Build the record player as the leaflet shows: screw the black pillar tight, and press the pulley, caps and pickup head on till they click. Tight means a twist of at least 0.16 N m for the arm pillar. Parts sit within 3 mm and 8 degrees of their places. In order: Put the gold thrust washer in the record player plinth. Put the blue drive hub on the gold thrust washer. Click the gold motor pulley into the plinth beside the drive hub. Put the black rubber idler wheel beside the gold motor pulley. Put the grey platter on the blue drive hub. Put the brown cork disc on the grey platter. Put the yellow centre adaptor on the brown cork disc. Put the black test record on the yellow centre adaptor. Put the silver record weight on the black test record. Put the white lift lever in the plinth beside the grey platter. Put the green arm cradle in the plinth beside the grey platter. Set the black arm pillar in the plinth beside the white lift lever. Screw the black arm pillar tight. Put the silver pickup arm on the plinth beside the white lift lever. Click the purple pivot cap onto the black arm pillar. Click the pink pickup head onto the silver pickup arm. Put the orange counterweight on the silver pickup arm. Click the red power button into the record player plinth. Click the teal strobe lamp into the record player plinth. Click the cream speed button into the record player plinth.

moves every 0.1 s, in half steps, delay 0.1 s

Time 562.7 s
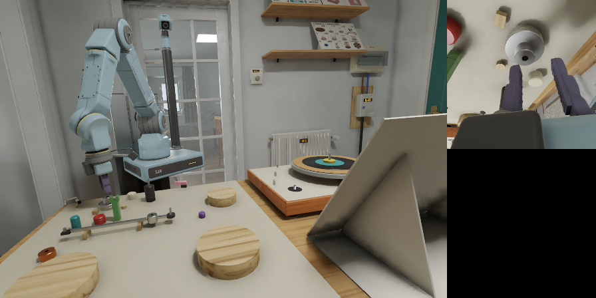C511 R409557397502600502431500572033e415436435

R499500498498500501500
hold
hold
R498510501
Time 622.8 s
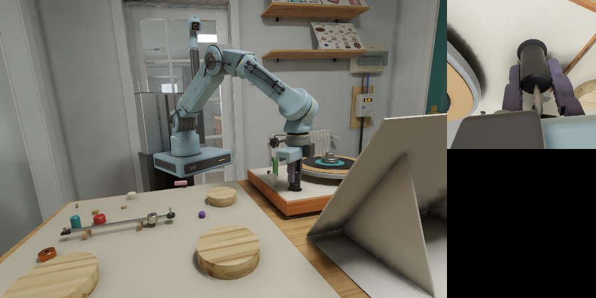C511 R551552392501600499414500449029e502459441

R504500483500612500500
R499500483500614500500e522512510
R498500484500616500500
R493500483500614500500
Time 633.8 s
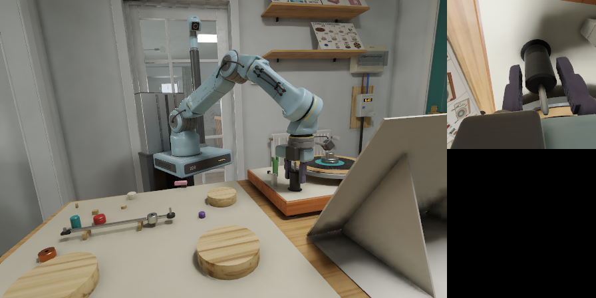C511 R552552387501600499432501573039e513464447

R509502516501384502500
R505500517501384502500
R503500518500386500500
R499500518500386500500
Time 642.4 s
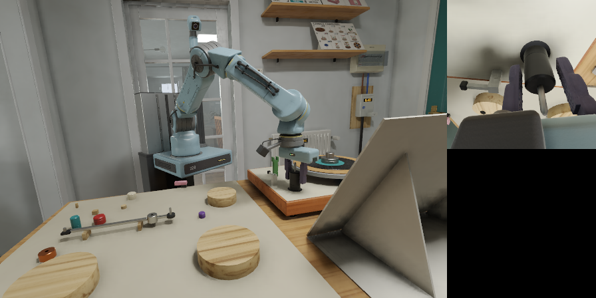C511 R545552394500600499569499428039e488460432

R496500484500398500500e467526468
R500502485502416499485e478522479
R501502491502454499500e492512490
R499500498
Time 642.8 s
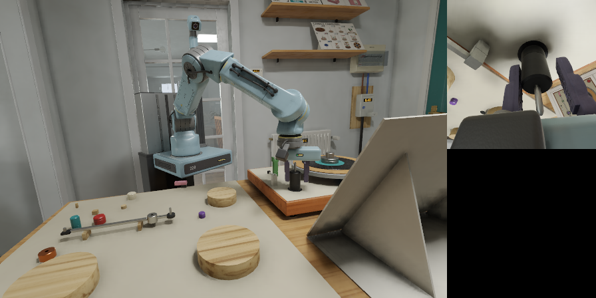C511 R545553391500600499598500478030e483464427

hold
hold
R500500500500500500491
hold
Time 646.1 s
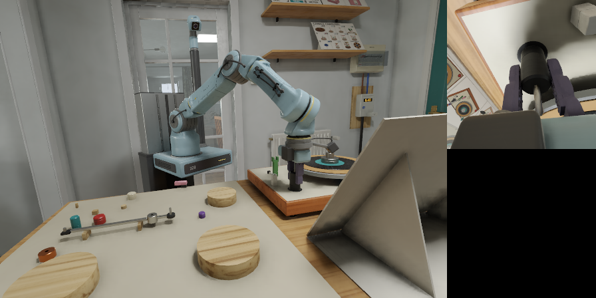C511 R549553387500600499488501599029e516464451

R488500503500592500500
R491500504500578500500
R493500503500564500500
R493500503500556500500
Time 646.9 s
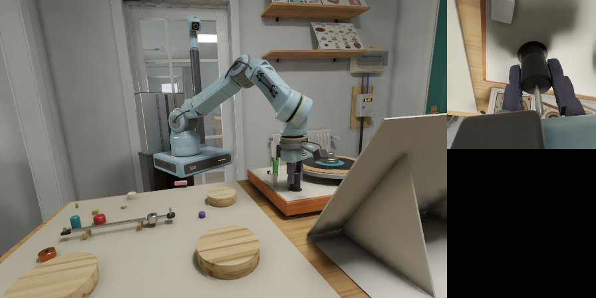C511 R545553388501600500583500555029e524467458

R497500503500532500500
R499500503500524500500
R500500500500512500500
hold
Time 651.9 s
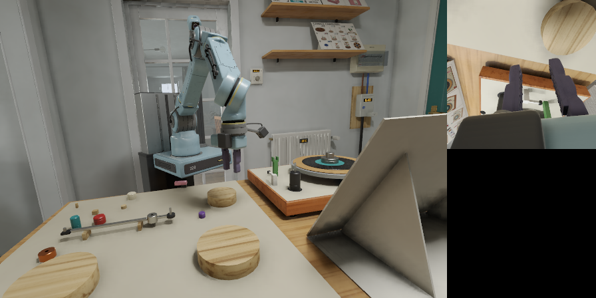C511 R504541382500600499430501571031e486443445

R474506496500466500500
R484504498500478500500
hold
R500500500
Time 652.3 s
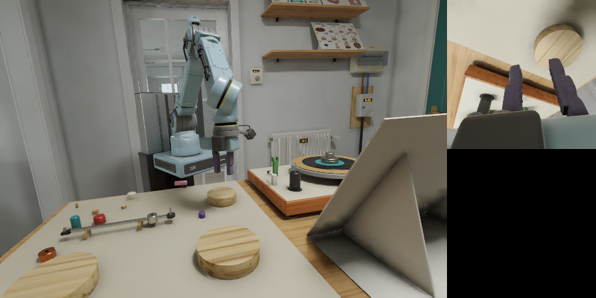C511 R501542381500600499419501558031e483443444

hold
R497502499500498500500
R488504498500484500500
R479506496500470500500
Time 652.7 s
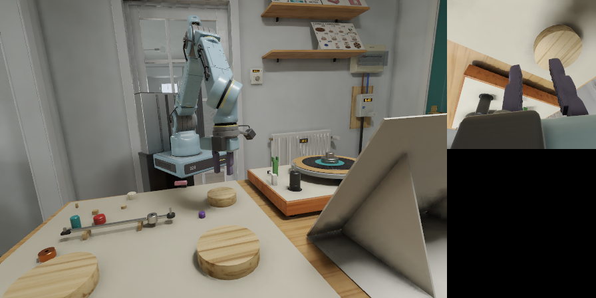C511 R501542381500600499418501557031e483443444

R472506494500464500500
R472506496500462500500
R474506496500462500500
R474506496500462500500
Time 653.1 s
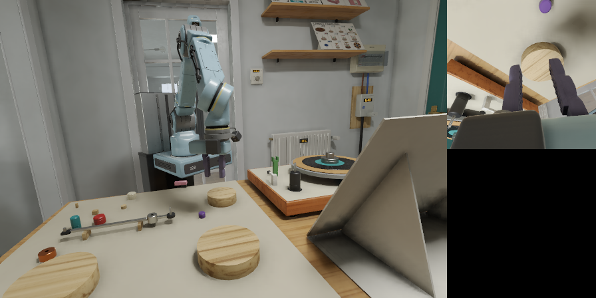C511 R495543380500600499405501532031e478443441

R472508496500462500500
R472508494500462500500
R474506494500464500500
R474506494500464500500
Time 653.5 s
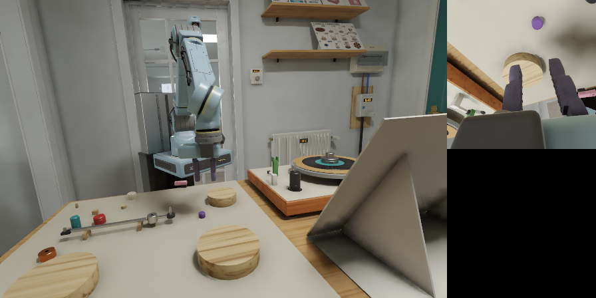C511 R488545379500600499400500500031e471443439

R472506496500462500500
R472506496500462500500
R472506496500464500500
R474508496500464500500
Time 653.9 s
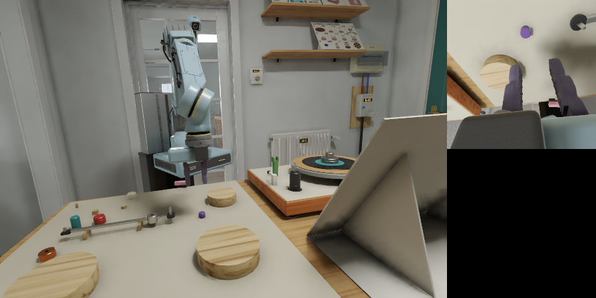C511 R482547378500600499404500472031e464443437

R472508494500462500500
R472506494500462500500
R474506496500462500500
R474506496500462500500
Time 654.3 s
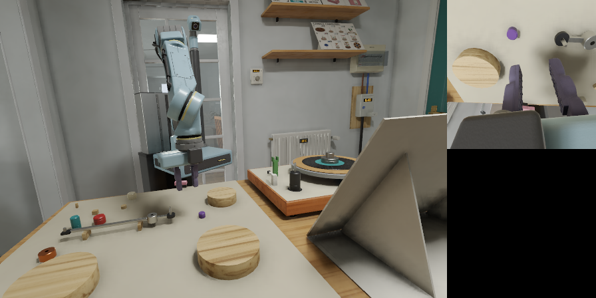C511 R476548377500600499416500446031e458444435

R472506496500464500500
R472506496500464500500
R474508496500462500500
R474508494500462500500
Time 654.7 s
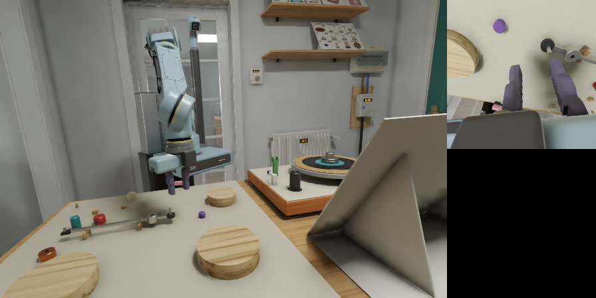C511 R470550376500600499435499424031e452445433

R472506494500464500500
R472506496500462500500
R472508496500462500500
R472508494500464500500
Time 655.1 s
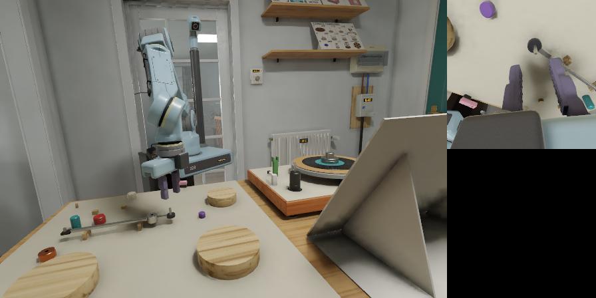C511 R465551375499600500459499409031e446447432

R472506494500462500500
R472506496499462498500
R472506496499462498500
R472508494500462500500
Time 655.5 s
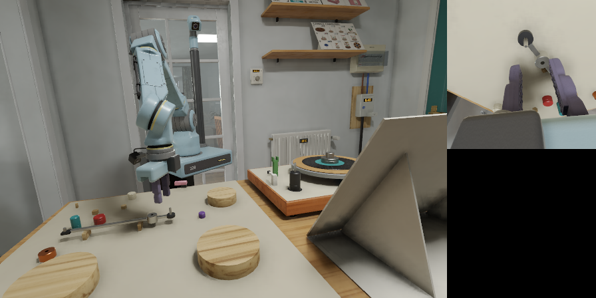C511 R458553374500600499487499401031e440448431

R474508494500464500500
R474506496500464500500
R474506496498464501500
R476506495498466501500
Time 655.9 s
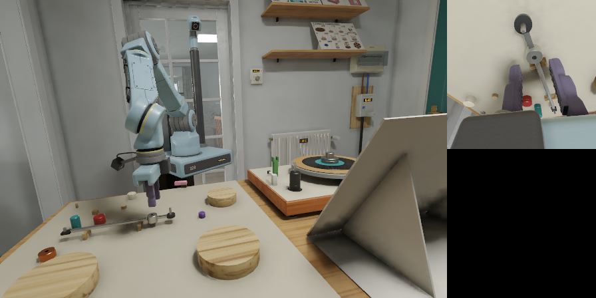C511 R453554372499600499515499401031e434450431

R484504498500478500500
hold
hold
hold
R501510497
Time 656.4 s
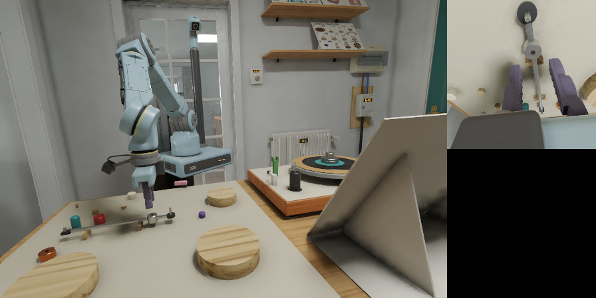C511 R451555372499600499525499403031e432451431

R501522497
R502542499
R500554500
R501544497
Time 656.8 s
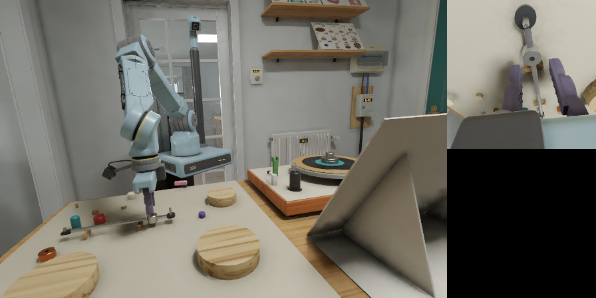C511 R451561372499600499524499403031e432456427

R501522497
R501506497
hold
hold
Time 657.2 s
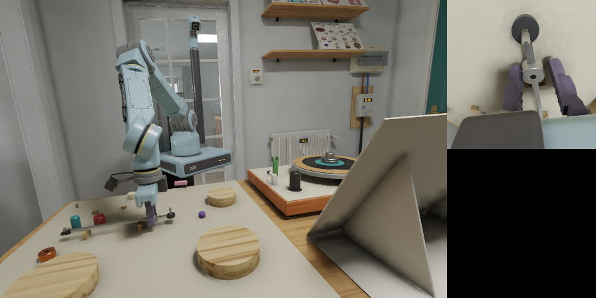C511 R451565371499600499524499403031e433458426

R501500502500500500469
hold
R500500500
hold
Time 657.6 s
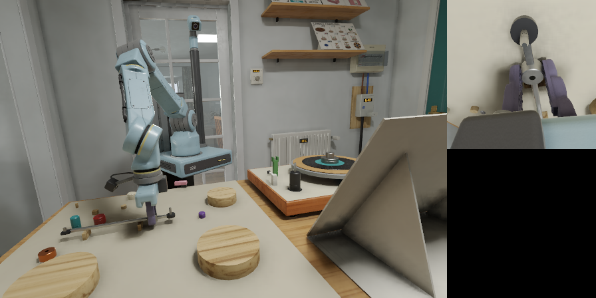C511 R451566371499600499524499403023e433458426

hold
hold
R500474500e489486511
R503448501500502500500e493472520
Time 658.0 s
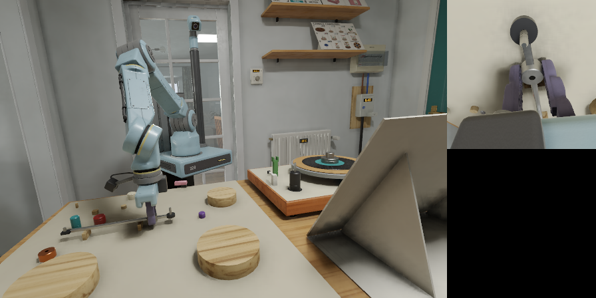C511 R451566371499600499524499403023e433458426

R524442505500512500500
R551454509500524500500
R573468513500532500500
R578476515500536500500
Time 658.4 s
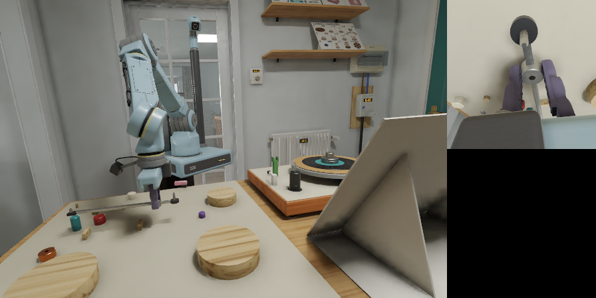C511 R458554373500600499512499401023e438450431

R582480516500536500500
R585480517502536499500
R585480517503538501500
R582480516501538502500
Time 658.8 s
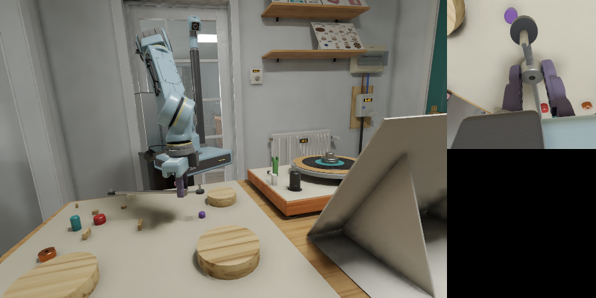C511 R474550376500600499488499401023e448447432

R582480516500538500500
R582480516500538500500
R584480515500538500500
R582482516500536500500
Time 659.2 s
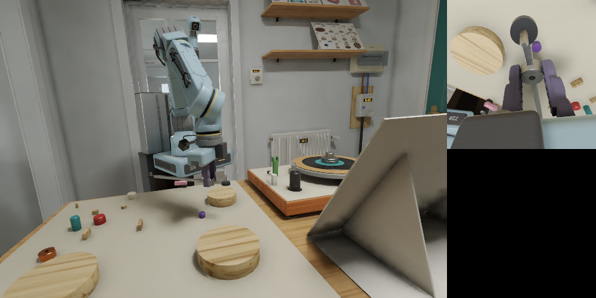C511 R494545380500600500456500410023e465445436

R580480516500536500500
R580480516500536500500
R585480517500538500500
R583482518500538500500
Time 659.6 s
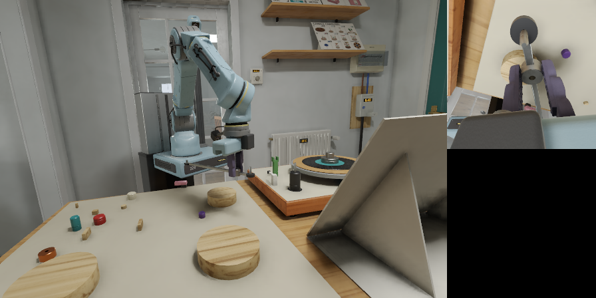C511 R512541383500600499433500426023e477445439

R584482515500538500500
R582482516500538500500
R583480518500538500500
R583480518500538500500
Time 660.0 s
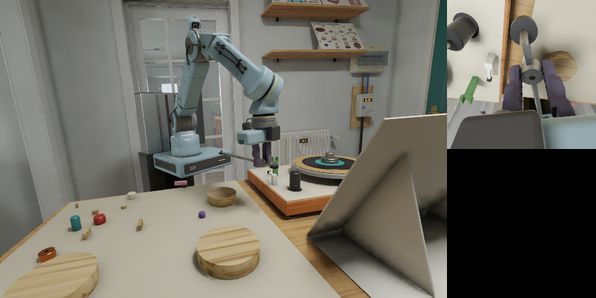C511 R530537387500600499414500448023e489447443

R582482516500538500500
R578486515500534500500e546522511
R558498510500526500500e535522505
R537510506500518500500e526520500
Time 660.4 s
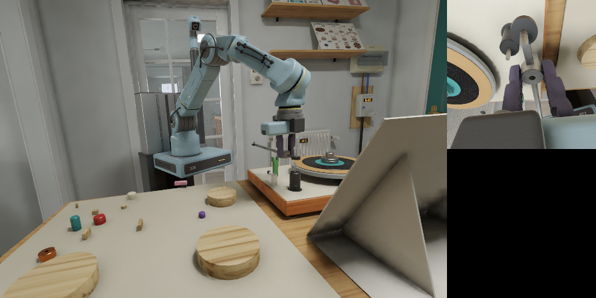C511 R548533390501600499404500473023e499451446

R517512504
hold
R500500500
hold
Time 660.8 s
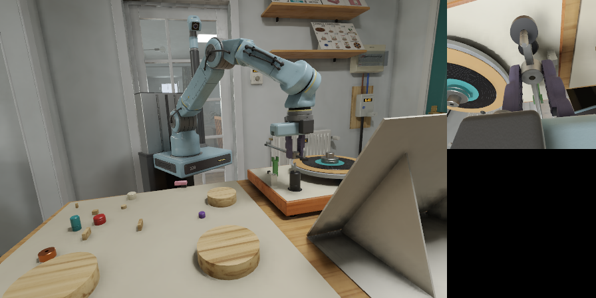C511 R551535391501600499402500478023e501453446

hold
R500504500
R502508499
R502512499
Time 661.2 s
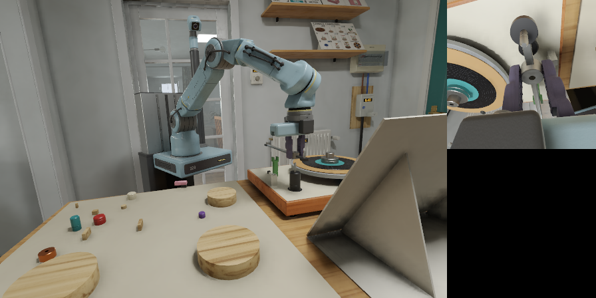C511 R551536391501600499402500478023e501453446

R502512499
R500512500500502500500
R500510500
R500510500
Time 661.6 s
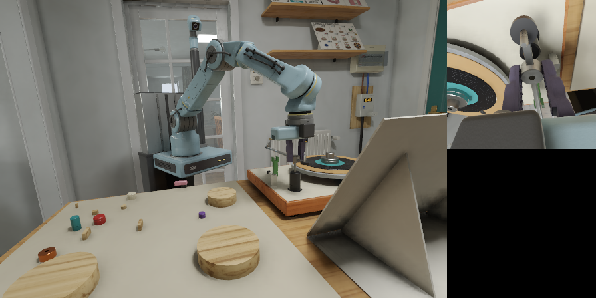C511 R551538390500600499402500479023e502454445

R500512500
R500512500
R500512500
R500510500
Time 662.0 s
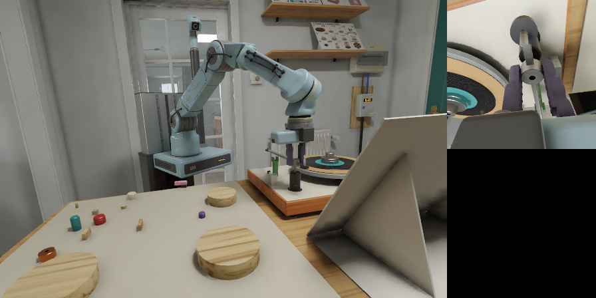C511 R551541391500600499402500479023e502455445

R500512500
R500512500
R500512500
R500510500
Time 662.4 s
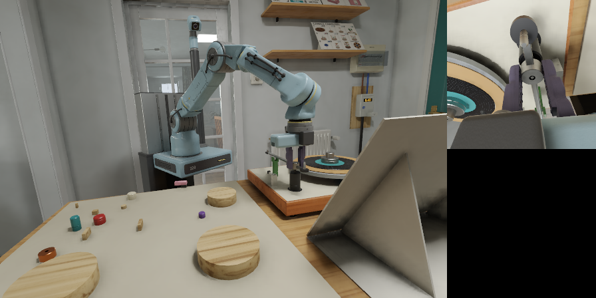C511 R551543391500600499402500479023e502456444

R500508500
R500506500
hold
hold
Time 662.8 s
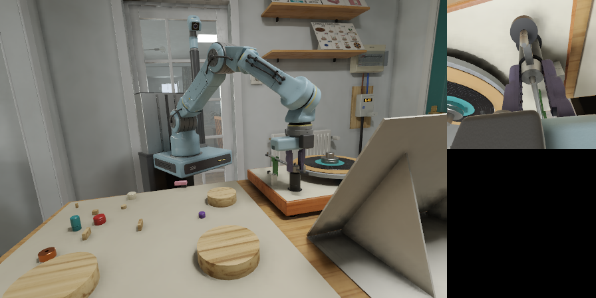C511 R551545391501600499402500479023e503457444

R500500500500500500510
R500500500500500500509
hold
hold
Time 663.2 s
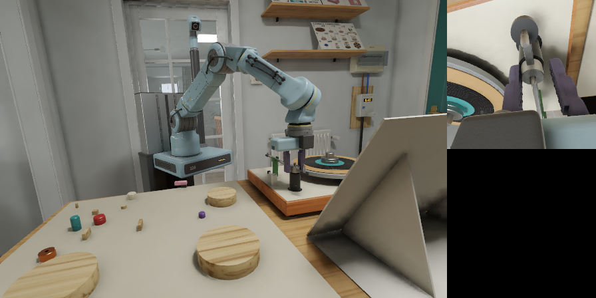C511 R551545391501600499402500479032e503457444

hold
R502498499
R503498501
R503498501
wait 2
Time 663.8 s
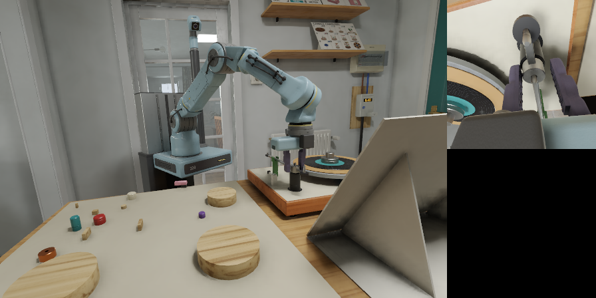C511 R552545391501600499402500479032e503457444

R500484500
R500464500
R500446500
R496446500501500502493
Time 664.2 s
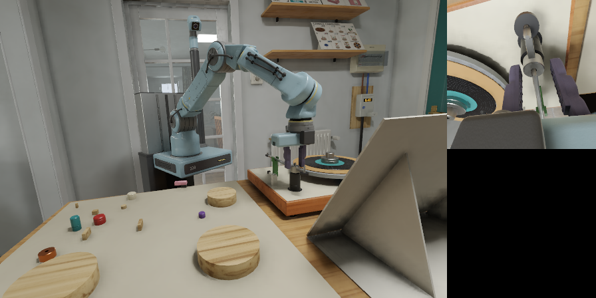C511 R552539391501600499402500479032e502454445

R469466493
R440494486500498500500
R416522481
R407538480
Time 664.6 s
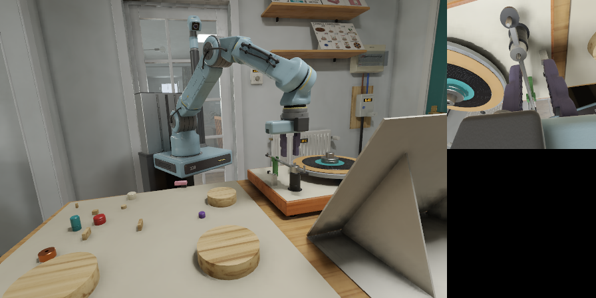C511 R545534389500600499402500479025e498450446

R403546480
R403544480500498500500
R400546479
R402544478
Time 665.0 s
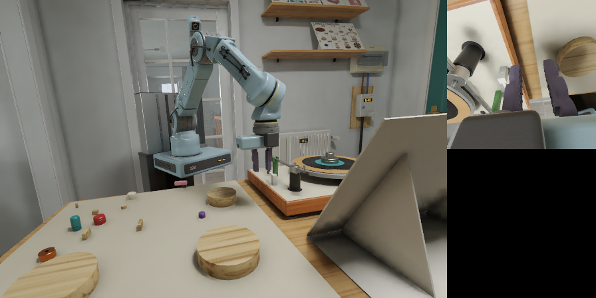C511 R522544384500600499403500477025e485448440

R400546479
R403546480500498500500
R403546480
R407542480
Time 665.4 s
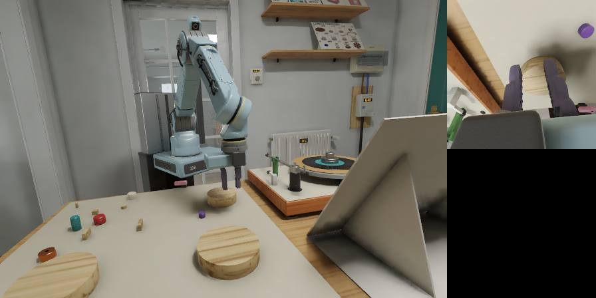C511 R503553380500600499403500477025e477449435

R421536483
R443528489
R467516494
hold
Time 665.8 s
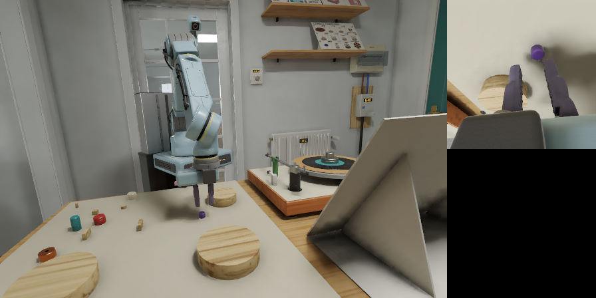C511 R485561376500600499403500476025e467453430

hold
hold
R500510500
R502520499
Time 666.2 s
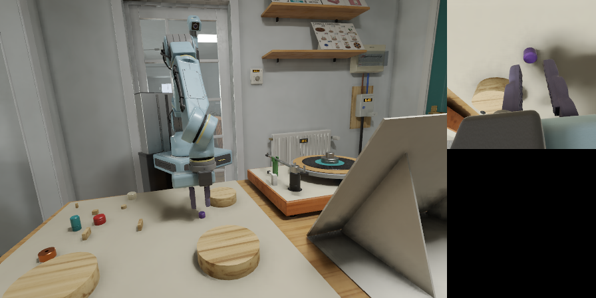C511 R485562376500600499403500476025e467453429

R502526499
R500526500
R498520501
R496516500
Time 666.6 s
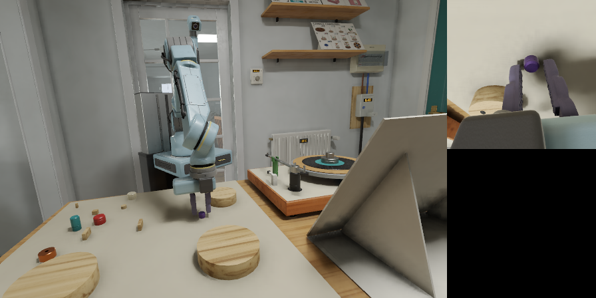C511 R485567376500600499403500476025e468456427

hold
hold
hold
R500500500500500500475
